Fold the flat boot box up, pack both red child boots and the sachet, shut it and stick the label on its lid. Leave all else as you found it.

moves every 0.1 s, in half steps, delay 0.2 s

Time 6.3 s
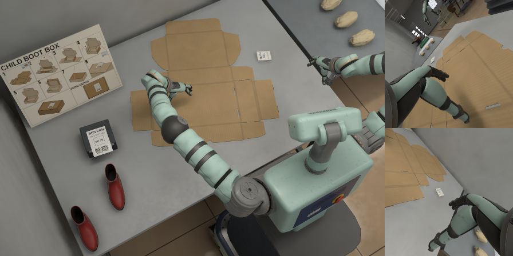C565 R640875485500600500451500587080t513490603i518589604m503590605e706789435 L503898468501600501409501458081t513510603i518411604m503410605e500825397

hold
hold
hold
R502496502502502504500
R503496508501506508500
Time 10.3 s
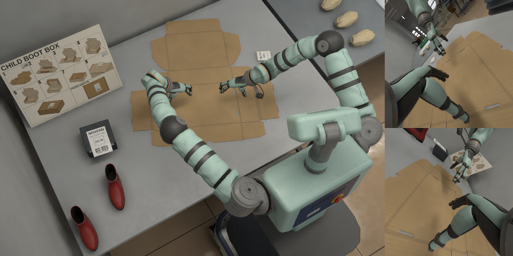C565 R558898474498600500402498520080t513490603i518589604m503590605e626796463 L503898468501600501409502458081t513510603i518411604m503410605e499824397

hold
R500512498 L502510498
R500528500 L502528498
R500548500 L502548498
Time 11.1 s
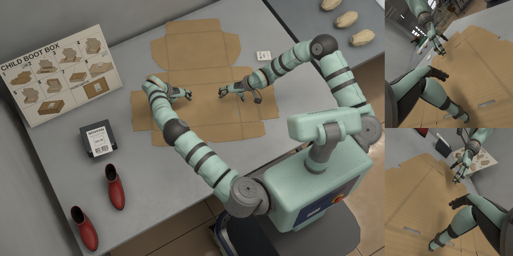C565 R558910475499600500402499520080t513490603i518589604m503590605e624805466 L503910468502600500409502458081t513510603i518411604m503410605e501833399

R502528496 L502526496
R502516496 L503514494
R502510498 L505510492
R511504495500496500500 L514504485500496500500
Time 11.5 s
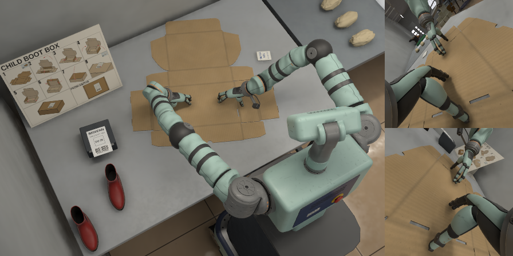C565 R558920475499600500402499520080t513490603i518589604m503590605e624815468 L503920468502600500409502458081t513510603i518411604m503410605e506845401

R521504492500492498500 L523504474500492502500
R527502493498488498500 L532502467500490502500
R533502490498486498500m501496501 L541502460498486500500
R540502488498484500500m501495502 L547502455498484500500m503501501
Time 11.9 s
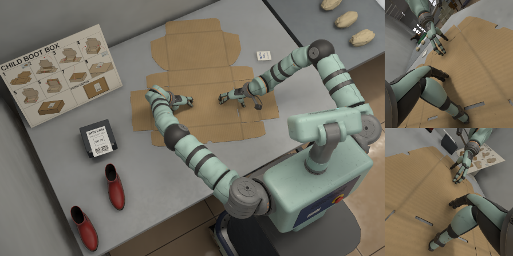C565 R561921474498600501401498516080t513490603i518589604m503593604e626817469 L505921465501600502411502454081t512511603i518411604m502410604e502841398

R544502487498482500500m501494502 L550500451498484502500
R546502487500482498500m501493502 L552500447498484500500t502499501
R544502487500482498500t500498499m501493501 L552502447498482500500m503502502
R542502486498482498500m501492501 L552500449498482500500m503503502
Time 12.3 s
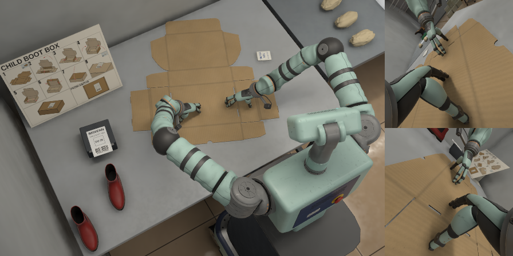C565 R568921472498600501400498503080t513491604i518589604m503593605e635818472 L515921456501600502417502444081t512511603i518411604m503409605e493831390

R542502486498482498500 L552500451498484500500
R538502486498482498500m500492502 L549502455498486500500m503504501
R534502488498484498500 L545502459496486500500
R529502489498488498500t501499500 L538502466496488500500m502504501
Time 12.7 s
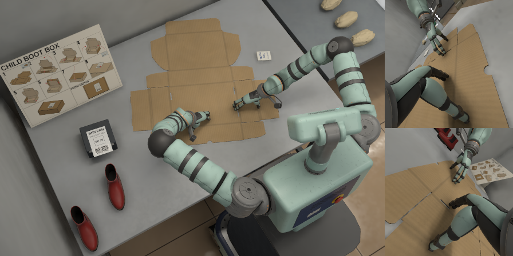C565 R576921470498600501400498492080t512489603i518589604m503591605e644819474 L524921448501600502425503434081t513511603i518411604m504409606e490824386

R525500491498490498500 L531500471498490502500
R515486494m502492501 L518486480m501504500
R507470495 L509468491t501499500
R502452498500498498500t500501501m501500500 L502452496498500500500t500499500m499500499
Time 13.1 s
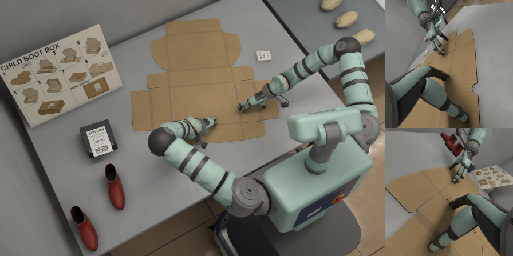C565 R582920468498600500402498482080t513488603i518589604m503589606e651820475 L533920440501600502432502427081t513510603i518411604m505411606e490821385

R502444498m499505499 L500444496t499500500m498497500
R500452496 L502452498t499501500
R500466496m499504499 L502466498m499498500
R500482500 L500482498
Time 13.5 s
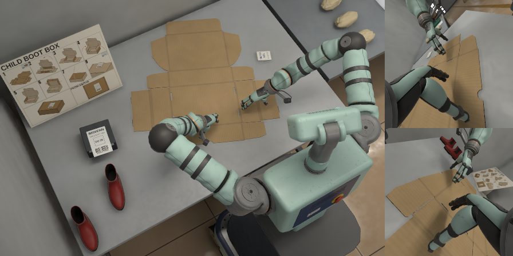C565 R582911467498600500402498481080t513489603i518589604m504587606e652812474 L533911440501600502432502427081t513510603i518411604m504411606e491812384

Rm500501500
R500496498
hold
L500496500
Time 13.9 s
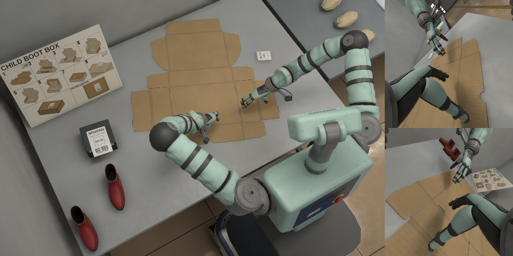C565 R582908468499600500402499481080t513489603i518589604m503589605e652809473 L533908440501600501432501427081t513510603i518411604m503410605e492808384

R500498502 L487496507502498502500
R499498510500500502500 L472498515503494506500
R500498520 L449500529505490513500
R499500530500500504500 L429498541506486517500
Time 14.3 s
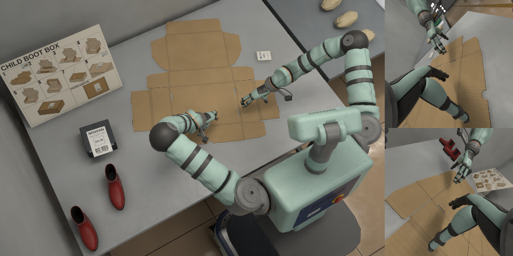C565 R582908468499600500402499481080t513489603i518589604m503590605e653809473 L531908441500600502433501426081t513510603i518411604m503410605e492808384

R496500538499500506500e531540507 L421498546508484517500
R497500546499500506500 L418498547508484519500
R498500552499502508500 L416500547508484521500
R496500554499502508500 L418500549510484521500
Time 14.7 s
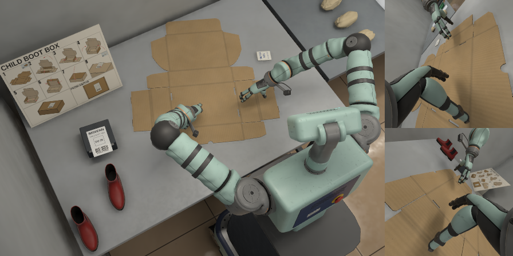C565 R581908476496600499402495481080t513489603i518589604m503590605e657814474 L515908450488599506441497419081t513510603i518411604m503410605e493807385

R496500554499500508500 L418500549510484519500
R496500554499500508500 L416500549510484519500
R496502554501500508500 L416502547508484521500
R494502554501500508500 L416502549508484521500
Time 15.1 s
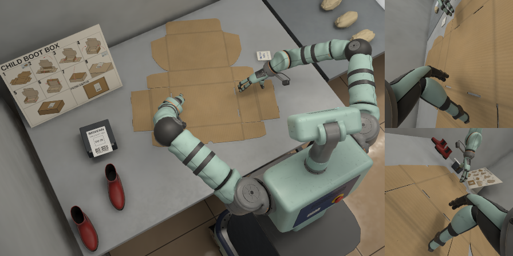C565 R580909488490599497402490481080t513489603i518589604m503590605e662824475 L495908462473596509452495412081t513510603i518411604m503410605e495809389

R497504550499500506500 L418502551510484521500
R497506544499502506500 L418504549510484519500
R498510534 L423508546510484519500
R497516524502500504500 L431512543508486519500
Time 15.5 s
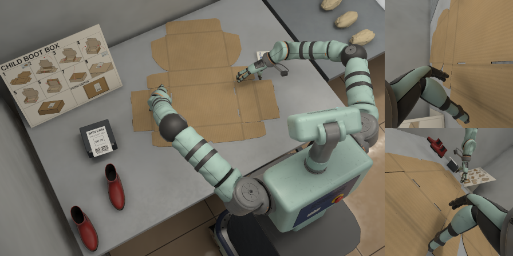C565 R579910499486599497403485481080t513489603i518589604m503590605e661832475 L478909471459591510462493408081t513510603i518411604m503410605e499816395

R500522516 L452526533507490513500
R501526510 L474540521505494509500
R502526502 L487538509
R498522496 L500528498
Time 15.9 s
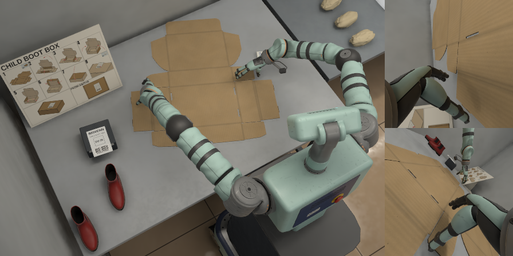C565 R578915506483598497403482481080t513489603i518589604m503590605e658839475 L462914481448585510473494404081t513510603i518411604m503410605e504830401

R495512491 L509514489
R491500487 L514502483500500500500
R497496488 L515496473498502498500
R505496492500498500500 L514496465498506496500
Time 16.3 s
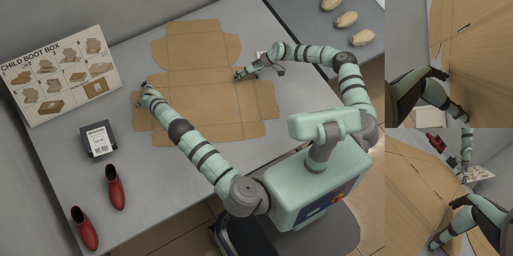C565 R577919505483598497403482481080t513489603i518589604m503590605e656843475 L462920482446584510474495404081t513510603i518411604m503410605e505839402

R509496495500496500500 L514498461499508494500
R510498499500496500500 L513498457499510494500
R512498499500496500500 L515498455497510494500
R514496500500496500500 L517496454497510494500
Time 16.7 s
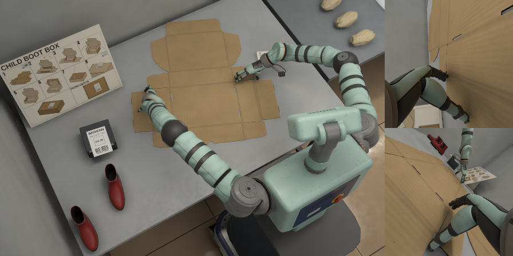C565 R578919504483598497404482479080t513489603i518589604m503590605e657842475 L465920475449585512469495405081t513510603i517410604m503410605e500832397

R514496500500496500500 L520496450497512492500i501502501
R514496500500496500500 L522498450497514492500i501502501
R512496499500494500500 L522498448497512494500
R512498499500494500500 L522498446495512493500
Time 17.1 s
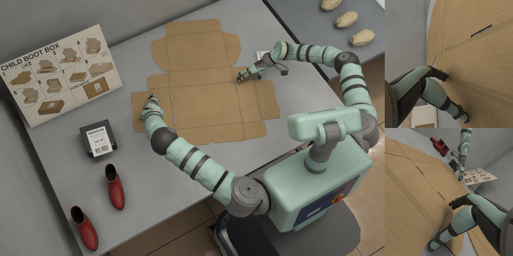C565 R581919505483598496404482476080t513489603i518589604m503590605e658843474 L469920465455588514461495408081t513510603i517411604m503410605e492827388

R512498497500496500500 L522498448495512491500i501501500
R510496497500496500500 L524498450495512491500
R510496497500496500500 L524496450495512493500i502500500
R508496497500496500500 L523498452497512494500
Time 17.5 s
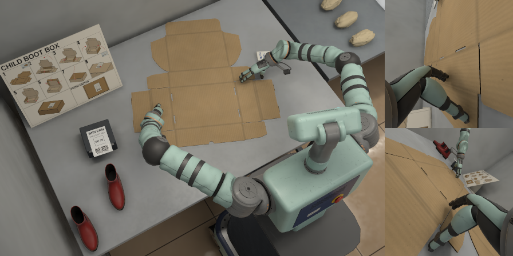C565 R583919505483598495405482473080t513489603i518589604m503590605e659843474 L475920454461591516452495412081t513510603i517412605m503410605e486824379

R509496495500496500500 L523498458497510494500
R507498495500496500500 L520498460495510493500i501497499
R506498497500496500500 L518498464494510495500
R506492497 L515494469496508498500i501497499
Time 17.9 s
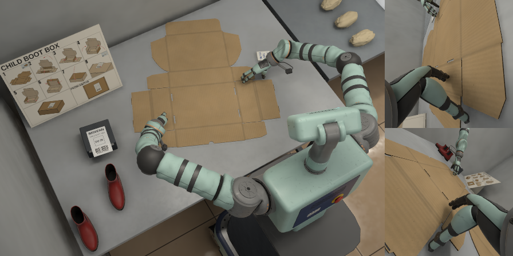C565 R585919504483598495406482470080t513489603i518589604m503590605e660843474 L480920444467593517445495417081t513510603i518413605m503410605e482822371

R509472493500498500500 L511474477498504498500
R514448485 L508452479i500499500
R524440466500498500500 L517440470498504496500i499500500
R534444445500496502500 L531442459499508494500
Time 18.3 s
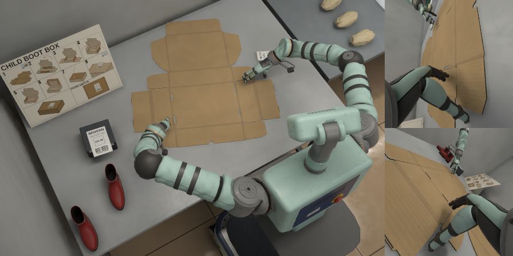C565 R586915503483598494407482468080t513489603i518589604m503590605e662841475 L483916438470594516441495419081t513510603i519410604m503410605e481819366

R544462426498490504500 L546460451497514488500
R552482413495486506500 L556480448498520482500e487508450
R556494408495484506500 L562492448496524477500e484528446
R557498406495484506500 L564498445497528475500e487532452
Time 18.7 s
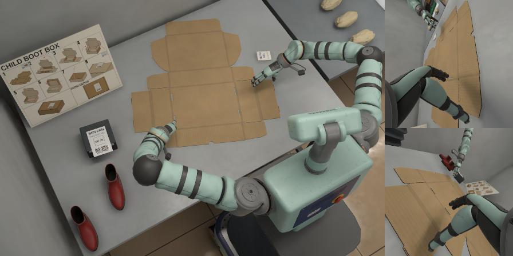C565 R595906491482598493409481464080t513489603i518589604m503590605e675831473 L491907429478596518435499424081t513510603i518410604m503410605e481809358

R559502406495484506500 L564500445497528475500e490530463
R559502406495482508500 L566498445497528475500
R556502408495482508500 L566498445497528475500
R554500413495484506500 L564498445497528475500
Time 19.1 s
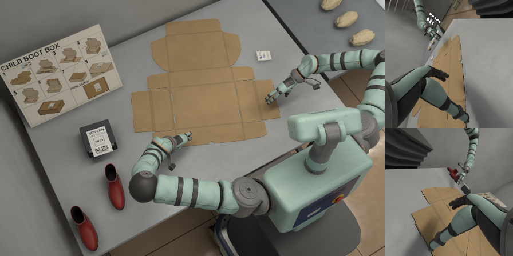C565 R607906471478597489415476454080t513489603i518589604m503590605e689828467 L506907418498598518421510439081t513510603i518410604m503410605e478814346

R541500434496488504500 L562498446497528475500
R527500457496492502500 L558500452496526477500
R513500477498496502500 L542500464496518481500
L527498477497512488500
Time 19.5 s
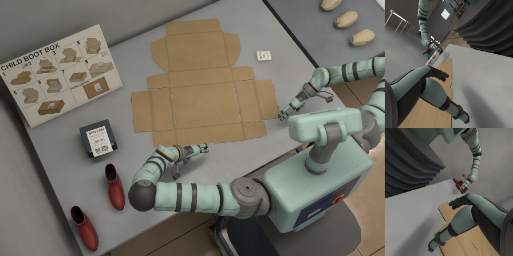C565 R617906455476596485420472447080t513489603i518589604m503590605e699826461 L519906407516597515414522454081t513510603i518410604m503410605e477819341

L513498487
hold
hold
hold
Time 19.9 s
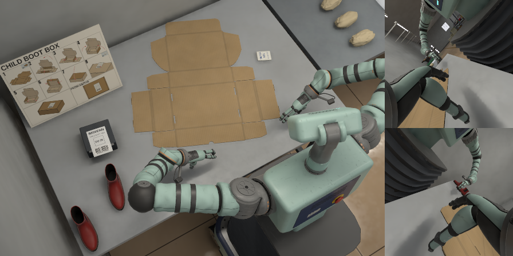C565 R618907453476596483421470446080t513489603i518589604m503590605e701826460 L526907402527596511412529463081t513510603i518410604m503410605e477821341

L502498498
hold
hold
R500498500
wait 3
Lm500501500
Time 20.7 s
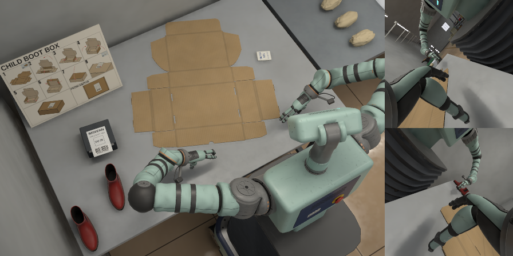C565 R618907453476596483421470446080t513489603i518589604m503590605e700827460 L526907402527596511412529462081t513510603i518410604m503410605e477821341

Li498501500m500515499
Li496501500m500538489
Li496500500m501548469
Li497500500m502535462
Li498500500m501517472
hold
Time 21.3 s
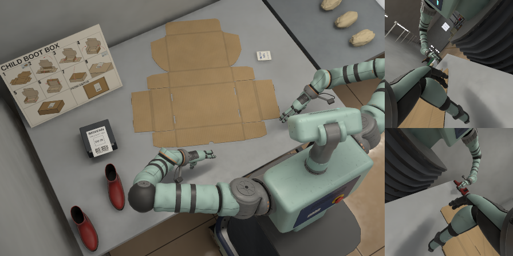C565 R618907453476596483421470446080t513489603i518589604m503590605e700827460 L526907402527596511412529462070t513510603i515411604m504447595e477821341

Lm500502494
Lm500501495
Rm500499500
Ri499500500m500487500
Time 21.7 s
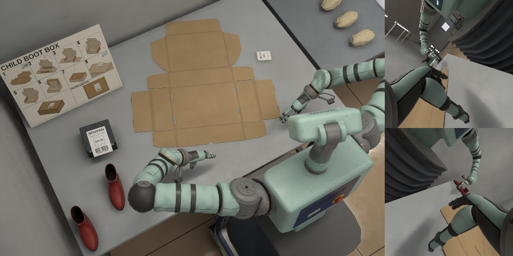C565 R618907453476596483421470446080t513489603i518589604m503590605e700827460 L526907402527596511412529462061t513510603i513411604m505463566e477821341

Ri497500500m500460488
Ri496500499m501453471
Rm502464460
Rm502484468
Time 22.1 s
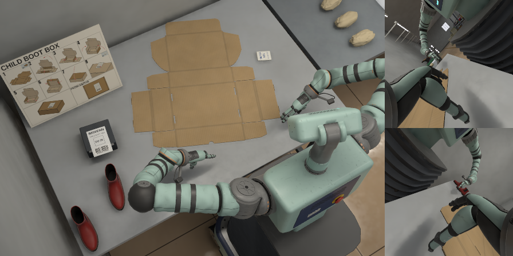C565 R618907453476596483421470446080t513489603i517589604m503582605e700827460 L526907402527596511412529462061t513510603i513411604m505464562e477821341

Ri499502499m501495484
hold
hold
R493498509500502500500m500500499 L489498505
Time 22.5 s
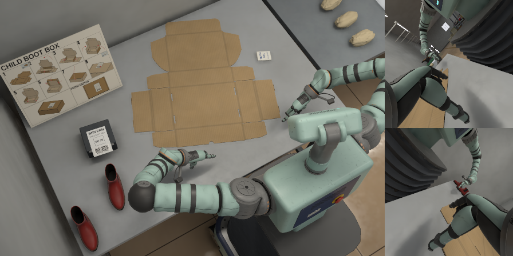C565 R618907453476596483421470446059t513490603i514586605m505537564e700827460 L526907402527596511412529462061t513510603i513411604m505464562e477821341

R483498522500504500500t500507501i500497500 L476498514t500498501i500503501
R469500541500508500500t500511498i500492496 L459500526500498500500t500492501i500508501
R455502559500512500500t499514493i499489491 L444502536t500490498i500511496
R448502569500516500500t500514487i500491489 L433504545502496500500t500488494i500512491
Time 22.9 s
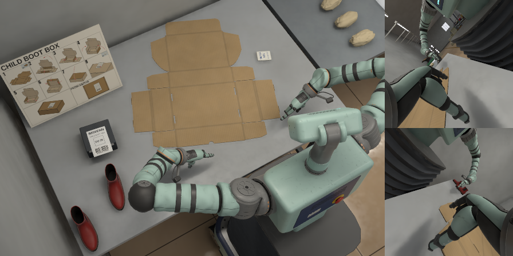C565 R617907455475596484421470447057t513491603i513585605m505537563e699827461 L524907403527596511412529463060t513510603i513412604m505464562e477821342

R446502573502516500500t500511488i500492488 L426504548i500512487
R446502575502516500500t500505499i500496500m500500499 L425502546500496500500i500508490
R445502576502518500500t499499499i499500498m500499500 L425502546500496502500t497502492i500503495
R447502577502518500500t500500499i500501499m500499500 L424502548502496502500i500501498
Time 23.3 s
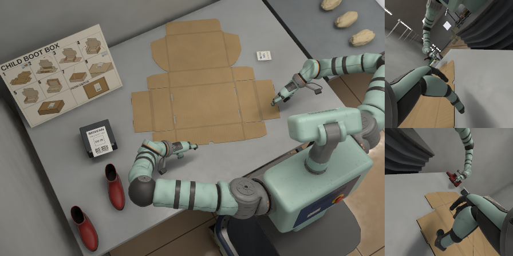C565 R607908468474596485416470454035t513507595i513572597m505537562e690832467 L511908411527595512413530461040t513497602i513426599m505464562e477824347

R448502575502516500500t500509496i501492496m500500499 L426504548502496502500t499501488e508528553
R448504573502516500500t500501498i500500498m500501500 L430506547500496502500t499499493e514528560
R452508571502516500500t500501500i500499500 L435508545500496502500t500497495
R463516562502512500500t500497499i500502499m500500501 L451516541t500497498
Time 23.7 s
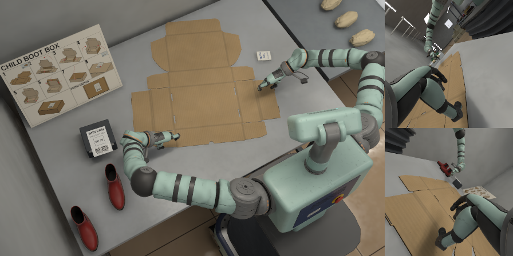C565 R593909487473596489411471466028t513511592i513568593m505536562e679836471 L492909423527595513414530459033t513493596i513432591m505464562e478830357

R474524551502508500500 L470528537t500497501i501504500m500500499
R485534543502506500500t500499499 L484536532t499500500i500500501m500499500
R495540532 L495538528t500498499i500502500
R500524516 L500522516t500499498i499498500
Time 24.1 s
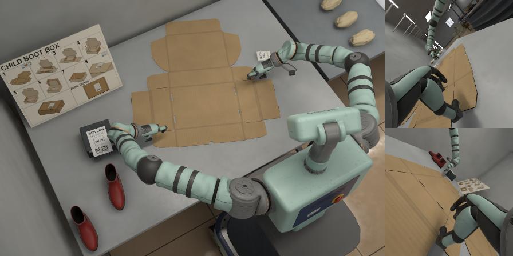C565 R584913502472596491408471474028t513511591i513567592m505537562e666843474 L480914433527595513415530457030t513490592i513433591m505464562e482839369

hold
hold
hold
R500498498
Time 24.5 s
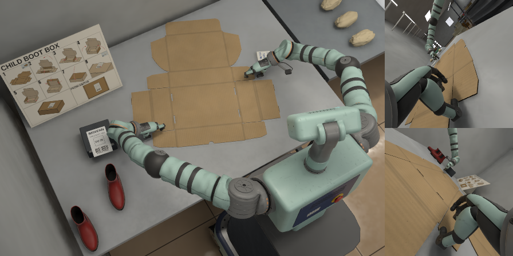C565 R583919506472596492408471475028t513511590i513567591m505537563e661848473 L479919437526596513415529457028t513489591i513433591m505463562e486847376

hold
L504498498
R502496498
L504496498
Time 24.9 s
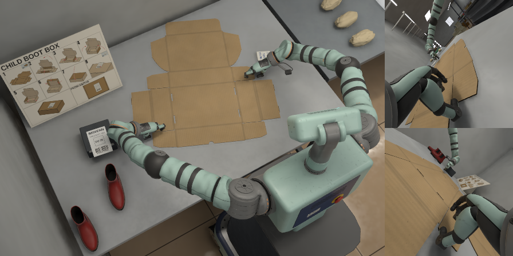C565 R583919506472596492408471475028t513511590i513567591m505537563e661848473 L479919437526596513415529457029t513489590i513432591m505463562e486847376

hold
hold
hold
R502510498 L502508496502498500500
R500522498 L503520494
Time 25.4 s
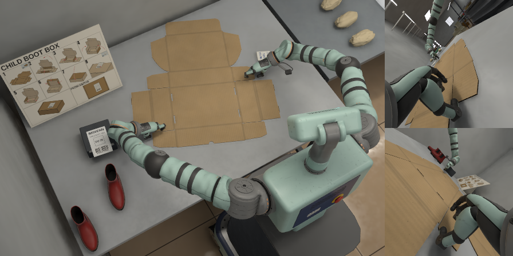C565 R583919506472596493408471475028t513511590i513567591m505537563e661848473 L480919437526596513415529457029t513489590i513432591m505463562e486847376

R497514494 L505514494
R495502489 L508502499
R495500487 L512498499
R495500487 L515498496t500501500
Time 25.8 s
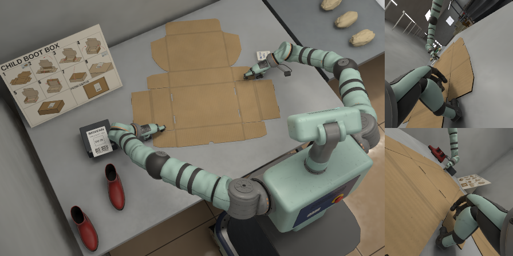C565 R583922506472596492408471475028t513511590i513567591m505537563e660850473 L480922437526596514415530456029t513489590i513432591m505463562e487849376

R499500492498498500500 L520498486
R504500496498496502500 L527498475
R510498499500494502500 L536498468500502498500
R512500499500492500500 L542498462t502500500
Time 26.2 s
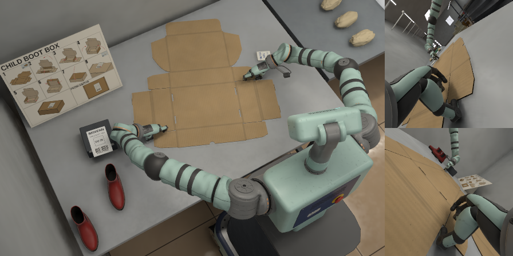C565 R582922504472596492408471474028t512511590i513567591m505537563e660850473 L482922436525596514415529456029t512489590i513432591m505463562e485847374

R514500500500492500500 L545498459
R514498498500492500500t502499501 L549498457500502498500
R514498500500492500500 L551498455500504498500t502500500
R514498500500490502500 L553498454t502500500
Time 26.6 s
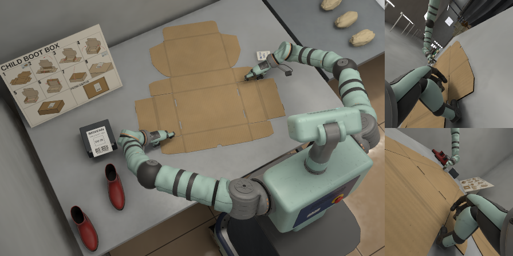C565 R584922505473596491409471469027t512512590i513567591m505537563e659851473 L490922428526596514414529457030t512489590i513432591m505463562e480841364

R514500498500490502500t501498500 L555498454498502500500t502500500e491480471
R514500498500490500500t500498500 L557498454498504500500e494482477
R514500498498490500500 L557498456500504498500e495490475
R512500497498490500500 L555498456e496494477
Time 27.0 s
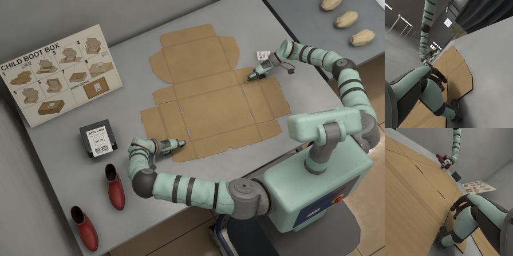C565 R586922505473596489412471464028t513512591i513567591m505537563e658851473 L500922420526596513414529459029t513489590i513432591m505463562e478836356

R510500497500492500500 L553498458500502498500
R511500495500492500500 L551498461
R511500495500492500500t501498500 L548498465498504498500
R509500495500492500500 L546498469
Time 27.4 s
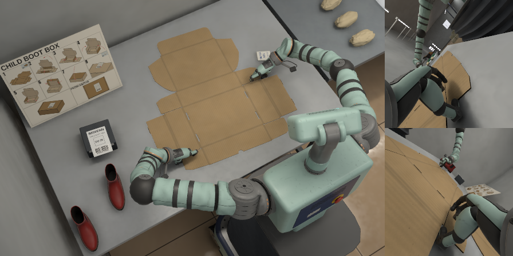C565 R589922505474596487415471457028t513511591i513567591m505537563e656851472 L513922410526596513413529461030t514489591i513432591m505463562e477833349

R509500495500494502500 L541498472500502500500
R507500495500494502500 L535498476t500499500
Rt502498500 L522498486
hold
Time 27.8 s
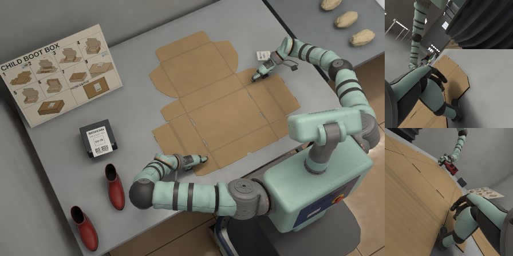C565 R590922504475596485417471452028t512511591i513567591m505537563e655852472 L523922403527596512412529462030t514489591i513432591m505463562e476832346

hold
Lt499500500
R504500496
R509484495t503498500
R517464492 Lt498500500
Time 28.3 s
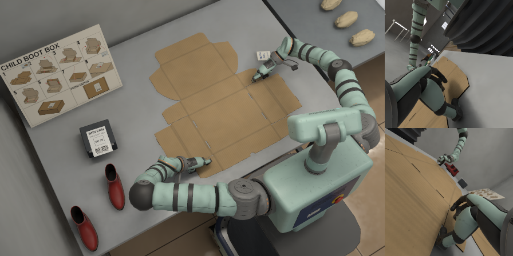C565 R591922504475596485418471451028t512511591i513567591m505537563e655852472 L525922401527596512412529462029t514489591i513432591m505463562e476832345

R525450475t501500500
R536450450500498500500t499501500
R544462428498496500500t498501500e577446494
R548480415498496500500t498501500e576460486
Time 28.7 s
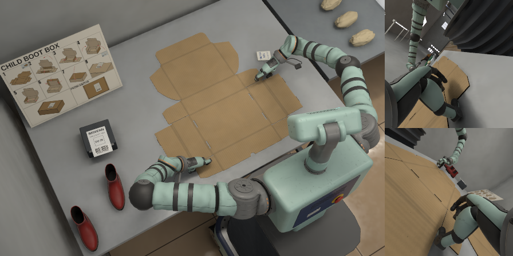C565 R594916502475596485418471451030t515509591i513567591m505537563e663846473 L525922401527596512412529462029t513489591i513432591m505463562e476832345

R550492407498494500500e573474480
R553496405498492500500e567478475
R553500405498494500500e559480474
R550502407498494500500
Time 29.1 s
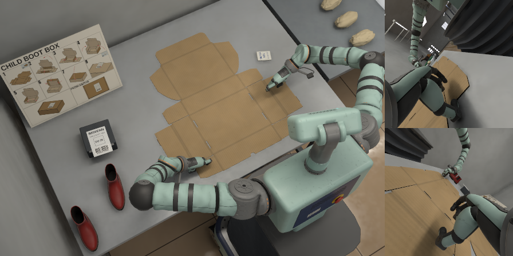C565 R604912485476596485419471448029t513511591i513567591m505537563e681836471 L526922401527596512412530462029t512489591i513432591m505463562e476832345

R545508416498494502500 Lt501500500
R540518426
R535528437
R528534449
